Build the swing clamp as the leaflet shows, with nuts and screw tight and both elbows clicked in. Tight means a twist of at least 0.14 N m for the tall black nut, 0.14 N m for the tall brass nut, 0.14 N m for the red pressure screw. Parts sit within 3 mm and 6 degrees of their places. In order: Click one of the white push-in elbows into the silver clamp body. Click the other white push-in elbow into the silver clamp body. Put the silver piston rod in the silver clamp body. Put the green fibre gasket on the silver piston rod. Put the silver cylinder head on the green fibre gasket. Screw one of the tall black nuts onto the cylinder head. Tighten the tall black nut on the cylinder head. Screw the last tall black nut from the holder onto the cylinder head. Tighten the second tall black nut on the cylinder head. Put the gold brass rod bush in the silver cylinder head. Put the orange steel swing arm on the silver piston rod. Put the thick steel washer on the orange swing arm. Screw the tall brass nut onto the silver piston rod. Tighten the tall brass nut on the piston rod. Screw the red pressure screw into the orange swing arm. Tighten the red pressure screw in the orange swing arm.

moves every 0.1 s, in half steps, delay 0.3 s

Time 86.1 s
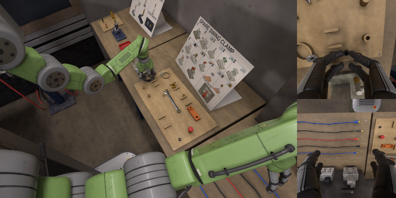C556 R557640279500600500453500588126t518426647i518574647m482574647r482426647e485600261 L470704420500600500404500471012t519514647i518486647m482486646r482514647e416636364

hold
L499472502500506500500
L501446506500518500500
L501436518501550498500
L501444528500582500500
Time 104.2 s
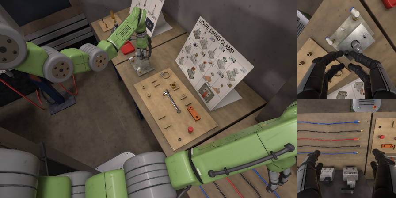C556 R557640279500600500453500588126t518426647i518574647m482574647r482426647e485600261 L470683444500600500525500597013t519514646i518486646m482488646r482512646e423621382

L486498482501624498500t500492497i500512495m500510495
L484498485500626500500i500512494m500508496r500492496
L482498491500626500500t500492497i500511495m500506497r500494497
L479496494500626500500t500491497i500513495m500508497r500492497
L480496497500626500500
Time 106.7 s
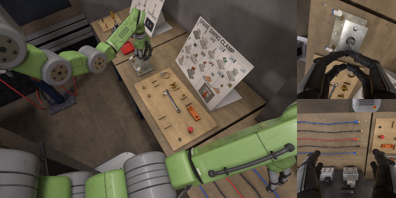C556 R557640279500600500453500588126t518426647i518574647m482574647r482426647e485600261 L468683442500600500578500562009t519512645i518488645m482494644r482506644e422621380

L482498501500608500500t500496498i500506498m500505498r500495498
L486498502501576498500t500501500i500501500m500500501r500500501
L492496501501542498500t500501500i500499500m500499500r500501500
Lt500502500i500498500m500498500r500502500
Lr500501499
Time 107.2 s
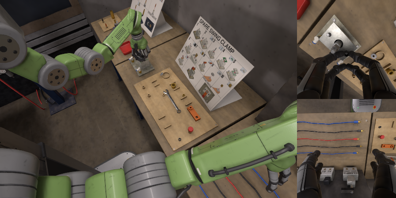C556 R557640279500600500453500588126t518426647i518574647m482574647r482426647e485600261 L464683441500600500594500465009t519512645i518487646m482494644r482506644e419621378

L500500497
Lt500499500
Lt500499500m500498500r500502501
L500498497500492500500
L505498497500452500500r500502500
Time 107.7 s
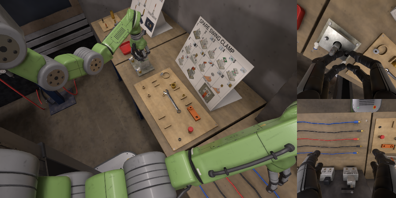C556 R557640279500600500453500588126t518426647i518574647m482574647r482426647e485600261 L463683441501600500589500454014t519515646i518485646m482491644r482507644e418621378

L512498494500406500500
L518498496500380500500i500501500
L519498502500374500500
L516498505500374500500i500502499
L514498508500374500500
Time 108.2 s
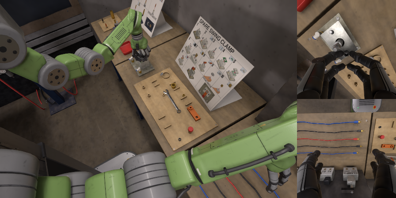C556 R557640279500600500453500588126t518426647i518574647m482574647r482426647e485600261 L465683441500600500600500496013t519514646i518485646m482490644r482509644e419622378

L511498511500374500500
L509498515500380500500t500499501i500500501m500498502r500503502
L504498511500408500500t500499500i500501500m500499501r500502501
L501498506500450500500t500495498i500507498m500505499r500496499
L497498495500522500500t500492496i500513495m500511495r500489495
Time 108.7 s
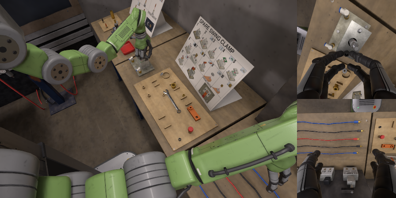C556 R557640279500600500453500588126t518426647i518574647m482574647r482426647e485600261 L469683443500600500548500588013t519514646i518485645m482489644r482510644e423621381

L492498484501586498500t500492496m500511495
L488496480501620498500t500491497i500513495m500508497r500492497
L485496483500626500500
L481496488500626500500
L481498492500626500500r500492497
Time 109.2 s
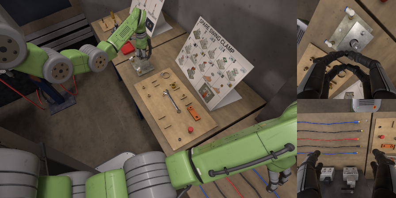C556 R557640279500600500453500588126t518426647i518574647m482574647r482426647e485600261 L469683443500600500554500584009t519513645i518487645m482494643r482506643e423621381

L480498497500626500500
L480498500502620501500t500493498i500510497m500506498r500494498
L486496502500592500500t500498499i500503499m500502499r500498499
L492496501500550500500t500501500i500500499m500500499r500501500
L501498498500478500500t500502500i500499500m500499500r500502500
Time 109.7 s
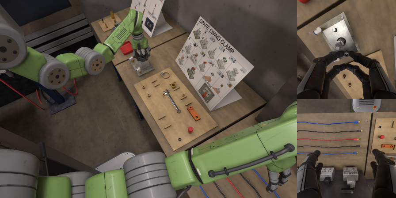C556 R557640279500600500453500588126t518426647i518574647m482574647r482426647e485600261 L465683441500600500599500489009t519512646i518487646m482494644r482506644e420622378

L511500496500414500500t500502500i500499500m500498500r500502500
L518498496500382500500i500499500
L518498499500374500500
L518498504500374500500
L514498508500374500500
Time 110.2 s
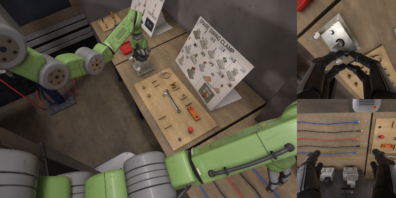C556 R557640279500600500453500588126t518426647i518574647m482574647r482426647e485600261 L465683441500600499600500496013t519515646i518485646m482492644r482508644e419621378

L513498513500374500500
L507498513500380500500t500498501i500501501m500497503r500503503
L504498511500408500500t500497501i500503501
L501498506502450501500t500499500i500501500m500498501r500503501
L497498495500522500500t500496498i500506498m500505498r500495498
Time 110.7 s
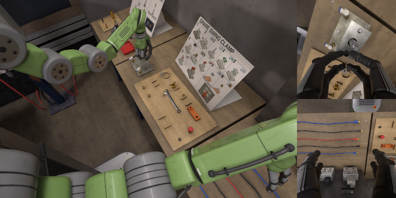C556 R557640279500600500453500588126t518426647i518574647m482574647r482426647e485600261 L469683444500600499539501592014t519515646i518485646m482490645r482509645e423621382

L492498484501586498500t500493496i500511495m500510495r500490495
L489498481501618498500m500509496r500491496
L485498483500626500500t500493497i500510495m500507497r500493497
L483498486500626500500t500493497i500511496m500507497r500493497
L481498492500626500500t500492497m500508497r500492497
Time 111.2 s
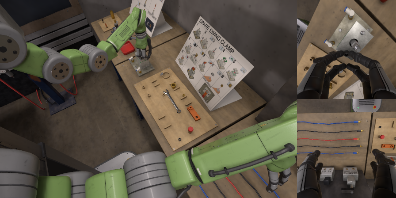C556 R557640279500600500453500588126t518426647i518574647m482574647r482426647e485600261 L469683443500600500554500584009t519512646i518487646m482493644r482506644e423621381

L480496497500626500500t500491496i500512495m500509496r500491496
L480496500500620500500t500494497i500510496m500507497r500494497
L484498500501592498500t500498499i500503499m500502499r500498499
L492498501501550498500t500501500i500499500m500499500r500501500
L502498497500478500500t500502500i500499500m500498500r500501500
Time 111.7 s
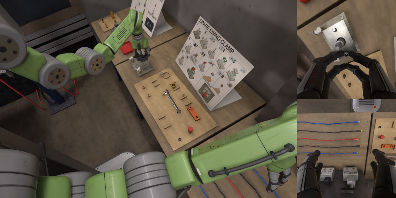C556 R557640279500600500453500588126t518426647i518574647m482574647r482426647e485600261 L464683441500600499598500480009t519512646i518487646m482494644r482506644e419621378

L511498496499416502500t500502500i500498500m500498500r500502500
L518498496500382500500
L519498502500374500500
L518498504500374500500
L514498508500374500500
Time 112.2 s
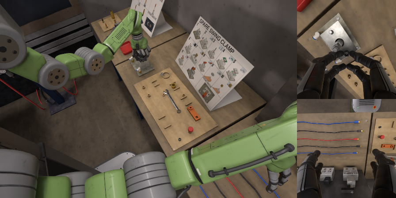C556 R557640279500600500453500588126t518426647i518574647m482574647r482426647e485600261 L465683441500600499600500496014t519515646i518485646m482492644r482508644e419621378

L511498511500374500500m500497500r500503500
L507498513500380500500t499499501i500501501m500497503r500503503
L504498511500408500500t499497501i500504501
L501498506500450500500t500499500i500501500m500497501r500503501
L497498495500522500500t500498499i500505498m500504498r500497498
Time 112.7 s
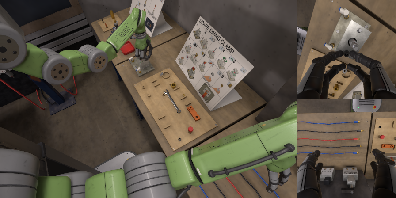C556 R557640279500600500453500588126t518426647i518574647m482574647r482426647e485600261 L469683444500600500539500592014t519515646i518484646m482489645r482511645e423621382

L494498485500584500500t500494497i500509496m500509496r500491496
L489498481501618498500t500492496i500512495m500512495r500488495
L485498483501626498500i500513495
L481498488500626500500t500490496i500514494m500509496r500491496
L481496492500626500500t500491497
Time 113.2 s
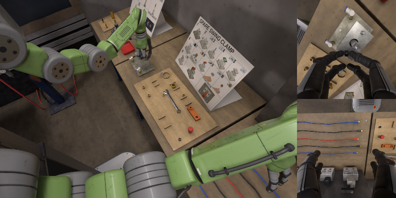C556 R557640279500600500453500588126t518426647i518574647m482574647r482426647e485600261 L469683442500600500563500578010t519513646i518487646m482494644r482507644e422621380

L481496495500626500500i500513495
L480498500501620498500t500493497i500510496m500506497r500494497
L484498500501592498500t500498499i500504499m500502499r500498499
L492496501500550500500t500501500i500500499m500499500r500501500
L502498497500480500500t500501500i500499500m500499500r500501500
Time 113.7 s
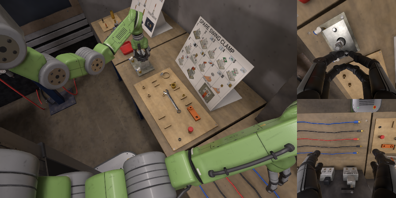C556 R557640279500600500453500588126t518426647i518574647m482574647r482426647e485600261 L465683441500600500599500490009t518512646i518487646m482494644r482506644e420622378

L512498497500416500500t500502500i500499500m500498500r500502500
L518498496500382500500i500499500
L518498499500374500500t500501500
L516500502500374500500t500499500
L514498508500374500500
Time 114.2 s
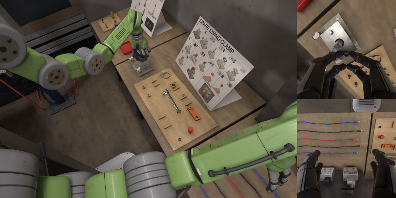C556 R557640279500600500453500588126t518426647i518574647m482574647r482426647e485600261 L465683441500600500600500496013t518514646i518485646m482492644r482508644e419621378

L511498511500374500500
L509498515500378500500t500499501i500502501m500497503r500503503
L504498511500408500500t500499500i500501500m500497502r500503502
L501498506500450500500t500496498i500507497m500503499r500497499
L497498495500522500500t500492496i500512495m500510495r500490495
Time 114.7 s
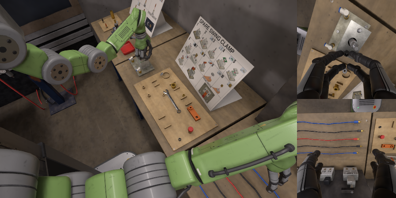C556 R557640279500600500453500588126t518426647i518574647m482574647r482426647e485600261 L469683443500600500548500588014t518514646i518485646m482491644r482509644e422621380

L493498487500584500500t500490496i500513495m500512495r500488495
L488496483501618498500i500513495
L485496483501626498500
L483496486500626500500t500491497i500513495m500508497r500492497
L480498490500626500500
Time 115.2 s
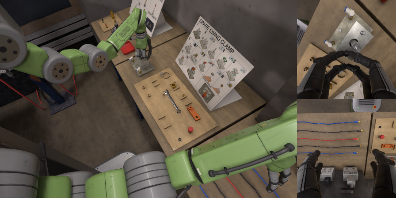C556 R557640279500600500453500588126t518426647i518574647m482574647r482426647e485600261 L469683443500600500553500585009t519512645i518487646m482494644r482506644e423621381

L480498497500626500500
L480498500500622500500t500494497i500509496m500506497r500494497
L484496500500592500500t500498499i500503499m500502499r500498499
L490496503500558500500t500501500i500499500m500499500r500501500
L494498501500528500500t500501500i500499500m500499500r500501500
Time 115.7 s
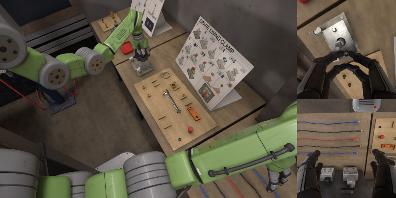C556 R557640279500600500453500588126t518426647i518574647m482574647r482426647e485600261 L465683441500600500599500489008t519511646i518487646m482494644r482506644e420622378

Lt500502500i500498500m500498500r500502500
Lt500502500i500498500m500498500r500502500
hold
Lm500495501r500505501
Lt500501500m500494501r500506501
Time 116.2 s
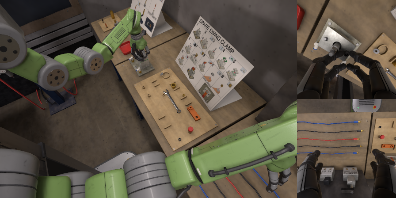C556 R557640279500600500453500588126t518426647i518574647m482574647r482426647e485600261 L463683441500600500589500454014t519514646i518485646m482492644r482509644e419621378

L502498497500474500500m500494501r500506501
L509498495500426500500m500496501r500504501
L517498495500390500500t500501500r500502501
L518498499500376500500
L518498504502374501500m500499501
L515498507500374500500
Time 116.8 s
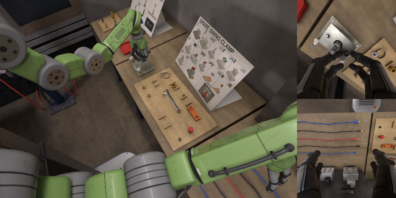C556 R557640279500600500453500588126t518426647i518574647m482574647r482426647e485600261 L464683441500600499599500485016t519516646i518484646m482485646r482516646e420621378

L513498510500374500500
L510498513500374500500
L506498512500392500500t500496501i500504501m500505500r500496501
L503498510500424500500t500496500r500496500
L500498500500484500500t500498500i500502500m500501500r500499500
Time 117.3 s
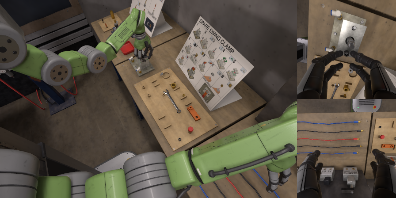C556 R557640279500600500453500588126t518426647i518574647m482574647r482426647e485600261 L469683442500600500566500575017t519516646i518484646m482484647r482516646e422621380

L496498489501556498500t500496498i500506497m500506497r500494497
L491498483501608498500t500493497i500511495m500511495r500489496
L486498482500626500500t500490496i500514494m500514494r500487494
L484498485500626500500
L480498490500626500500t500490496i500514495m500508497r500492497
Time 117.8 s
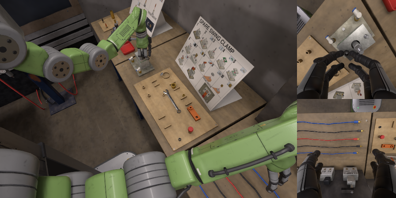C556 R557640279500600500453500588126t518426647i518574647m482574647r482426647e485600261 L470683444500600500534500594012t519514647i518486647m482488646r482513646e423621382

L479498494501626498500
L478498498500626500500i500513495
L482498501500606500500t500496498i500507497m500504498r500496498
L489498501500574500500t500501500i500500499m500500499r500500499
L497498500500516500500t500501500i500499500m500499500r500501500
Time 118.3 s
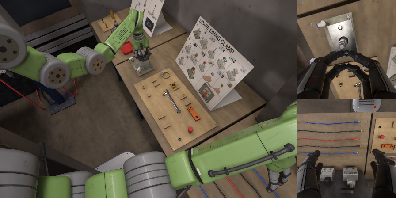C556 R557640279500600500453500588126t518426647i518574647m482574647r482426647e485600261 L466683441500600500599500511009t519512646i518487646m482495644r482506644e420622378

L508498496500444500500t500501500i500499500m500498500r500502500
L517498495500394500500t500502500i500498500m500498500r500502500
L518498496500376500500
L516498502500374500500t500501500
L515498507500374500500
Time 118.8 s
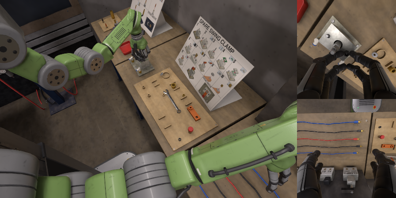C556 R557640279500600500453500588126t518426647i518574647m482574647r482426647e485600261 L464683441500600500597500475012t519514646i518486646m482493644r482508644e419621378

L514498511500374500500m500496501r500503501
L510498513500374500500m500495501r500504501
L506498512500392500500t500496500i500504500m500497502r500502502
L503498510500424500500m500499502
L500498500500484500500t500499500i500501500m500499501r500501501
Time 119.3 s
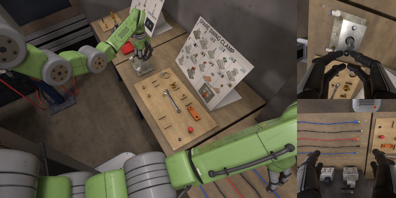C556 R557640279500600500453500588126t518426647i518574647m482574647r482426647e485600261 L469683442500600500566500575015t519515646i518484646m482491644r482510644e422621380

L494498488502556501500t500497498i500506497m500505498r500495498
L489498481503608500500t500493496i500512494m500510495r500490495
L486498482500624500500t500491496i500513495m500511495r500488495
L484498485500626500500t500491497i500512496m500509497
L482498491500626500500
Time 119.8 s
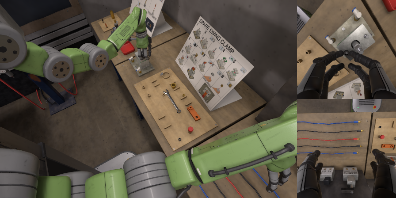C556 R557640279500600500453500588126t518426647i518574647m482574647r482426647e485600261 L469683443500600500544500590011t519513646i518487646m482490645r482510645e423621380

L479498494500626500500r500493497
L480498497500626500500t499491496i500513495m500507497
L482498501500608500500t500496498i500507497m500503498r500496498
L488498503500576500500t500501500i500501500m500500499r500499500
L497498500500516500500i500499500m500499500r500501500
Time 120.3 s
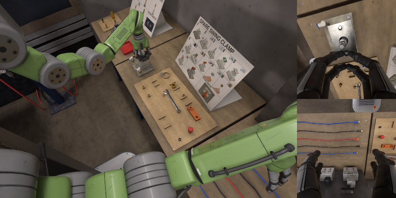C556 R557640279500600500453500588126t518426647i518574647m482574647r482426647e485600261 L466683441500600500599500511008t519512646i518488646m482494644r482506644e420622378

L508498496500444500500t500501500i500498500m500499500r500502500
L515498494500394500500t500501500i500498500m500498500r500502500
L518498496500376500500
L518498504500372500500t500501500m500499500r500501500
L515498507500374500500
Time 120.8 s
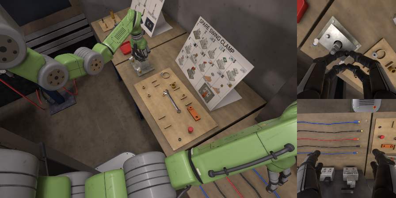C556 R557640279500600500453500588126t518426647i518574647m482574647r482426647e485600261 L464683441500600500597500475012t519514646i518486646m482493644r482508644e419621378

L513498510500374500500m500497501r500503501
L510498513500374500500m500495502r500505502
L507498513500392500500t500497501i500504501m500498503r500502503
L503498510500424500500t500497499i500505498m500501500r500498500
L498498499501484498500t500493497i500510496m500509497r500491497
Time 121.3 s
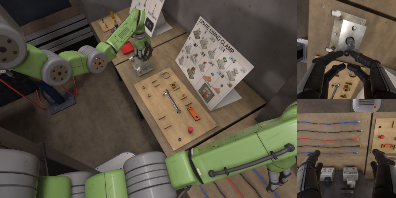C556 R557640279500600500453500588126t518426647i518574647m482574647r482426647e485600261 L469683443500600500557500582015t519515646i518485646m482490644r482510644e423621381

L494498488501556498500t500491495i500514493m500512494r500487494
L491498483500608500500i500512495m500510496
L486496482500626500500t500491497i500512495m500508497
L484496485500626500500
L482496491500624500500
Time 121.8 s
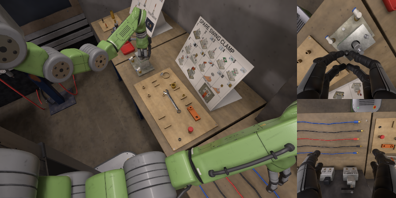C556 R557640279500600500453500588126t518426647i518574647m482574647r482426647e485600261 L469683444500600500534500594010t519513646i518487645m482493644r482506644e423621381

L479496494500626500500t499491496i500513495r500492497
L480498497501626498500
L482498501501608498500t500495498i500507497m500504498r500496498
L488496503500576500500t501500500i500501500m500501500r500500499
L496496499500516500500t501501500i500499500m500499500r500501500
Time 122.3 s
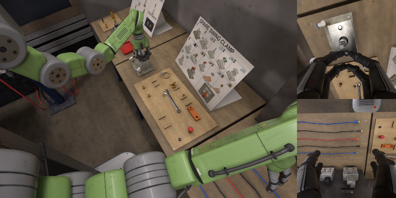C556 R557640279500600500453500588126t518426647i518574647m482574647r482426647e485600261 L466683441500600499599500511009t519512646i518487646m482494644r482506644e420621378

L508498496500444500500t500502500i500498500m500498500r500501500
L515500494500394500500m500498500r500501500
L520498498500376500500
L518498504500372500500
L515498507500374500500r500501500
